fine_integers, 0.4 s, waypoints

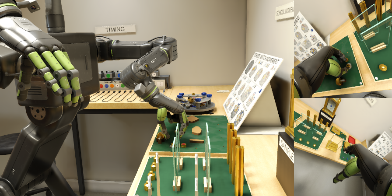R 350 -458 254, 0 0 -100, 100 0 0, 96, tips 15 -12 123, 21 106 124, 4 106 125, -13 107 122, -28 104 102. L 455 -44 44, 5 2 -100, -93 -36 -5, 21, tips 15 -29 125, 23 -65 125, 6 -65 125, -10 -40 67, -21 -39 60. Base. Camera 683 -835 344, -36 91 -21, 93 35 -5
34988,-45816,25389,-22197,-22195,2,9600,1495,-1203,12307,2111,10564,12424,395,10633,12532,-1254,10668,12163,-2815,10436,10223,45483,-4427,4354,-25549,17507,-407,2069,1527,-2902,12456,2343,-6469,12502,618,-6474,12513,-985,-4016,6655,-2121,-3908,5996,0,0,0

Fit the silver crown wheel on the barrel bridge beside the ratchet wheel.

34986,-45818,25388,-22195,-22190,2,9600,1492,-1200,12307,2112,10562,12425,393,10631,12533,-1256,10666,12164,-2816,10434,10224,45330,-4483,1882,-25465,17610,-523,2038,1527,-2908,12458,2341,-6475,12501,615,-6432,12531,-1013,-4014,6692,-2057,-3866,5945,4,-5,-1
